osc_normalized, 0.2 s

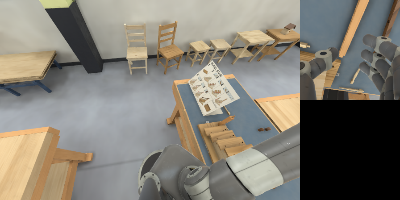R 541 -400 165, -15 0 -99, -43 -90 7, 42, tips 0 -34 176, 30 31 178, 0 31 178, -30 31 178. Base. Camera -5 200 867, 42 33 -84, 62 -78 0

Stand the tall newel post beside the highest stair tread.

[0.047, -0.130, -0.257, -0.003, -0.104, -0.261, 0.45, 0.000, 0.000, 0.000, 0.000, 0.000, 0.000, 0.000, 0.000, 0.000, 0.000, 0.000, 0.000, 0.000, 0.000, 0.000]
